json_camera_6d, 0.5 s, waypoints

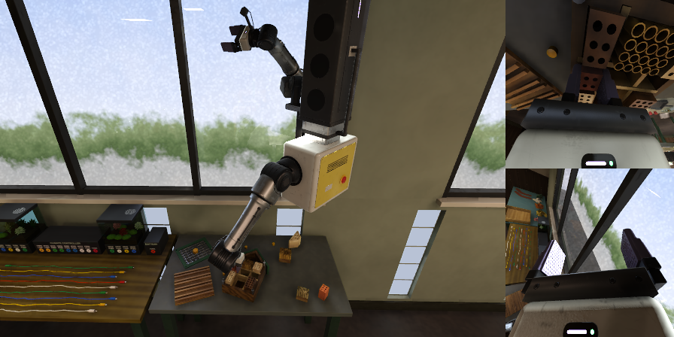R -101 -551 1063, -92 -15 35, 30 -86 41, 94. L -96 553 1392, 0 89 45, 94 15 -32, 28. Base. Camera 1189, 0 -90 -44
{"right": {"position": [-0.101, -0.551, 1.063], "rotation": [-0.238, -0.479, -0.845, 0.296, -0.864, 0.407], "gripper": 0.094}, "left": {"position": [-0.096, 0.553, 1.392], "rotation": [0.351, -0.421, 0.836, 0.936, 0.154, -0.316], "gripper": 0.028}, "base": [0.000, 0.000, 0.000]}

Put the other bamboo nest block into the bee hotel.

{"right": {"position": [-0.101, -0.551, 1.064], "rotation": [-0.240, -0.476, -0.846, 0.288, -0.867, 0.406], "gripper": 0.094}, "left": {"position": [-0.096, 0.553, 1.393], "rotation": [0.351, -0.419, 0.837, 0.936, 0.157, -0.314], "gripper": 0.043}, "base": [0.000, 0.000, 0.000]}
